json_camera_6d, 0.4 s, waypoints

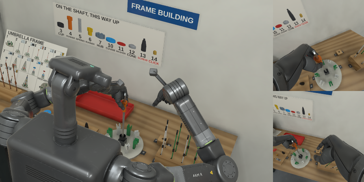R 83 41 1414, -48 52 71, 52 -48 71, 11, tips 15 29 125, 16 66 126, 7 44 74, -10 40 66, -21 39 60. L -56 66 1595, 26 85 46, -44 53 -73, 4, tips 16 -34 124, 16 -61 126, 7 -45 62, -10 -43 56, -22 -41 51. Base. Camera 1247, 6 -80 -59
{"right": {"position": [0.083, 0.041, 1.414], "rotation": [-0.710, -0.703, 0.039, 0.518, -0.483, 0.706], "gripper": 0.011, "thumb": [0.015, 0.029, 0.125], "index": [0.016, 0.066, 0.126], "middle": [0.007, 0.044, 0.074], "ring": [-0.010, 0.040, 0.066], "little": [-0.021, 0.039, 0.060]}, "left": {"position": [-0.056, 0.066, 1.595], "rotation": [0.861, 0.013, -0.509, -0.438, 0.531, -0.726], "gripper": 0.004, "thumb": [0.016, -0.034, 0.124], "index": [0.016, -0.061, 0.126], "middle": [0.007, -0.045, 0.062], "ring": [-0.010, -0.043, 0.056], "little": [-0.022, -0.041, 0.051]}, "base": [0.000, 0.000, 0.000]}

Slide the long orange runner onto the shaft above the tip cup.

{"right": {"position": [0.083, 0.041, 1.414], "rotation": [-0.710, -0.703, 0.040, 0.518, -0.484, 0.706], "gripper": 0.011, "thumb": [0.015, 0.029, 0.125], "index": [0.015, 0.066, 0.126], "middle": [0.007, 0.044, 0.075], "ring": [-0.010, 0.041, 0.066], "little": [-0.021, 0.039, 0.060]}, "left": {"position": [-0.062, 0.148, 1.656], "rotation": [0.861, 0.012, -0.509, -0.436, 0.533, -0.725], "gripper": 0.000, "thumb": [0.017, -0.045, 0.121], "index": [0.017, -0.050, 0.122], "middle": [0.007, -0.045, 0.063], "ring": [-0.011, -0.042, 0.057], "little": [-0.021, -0.041, 0.051]}, "base": [0.000, 0.000, 0.000]}
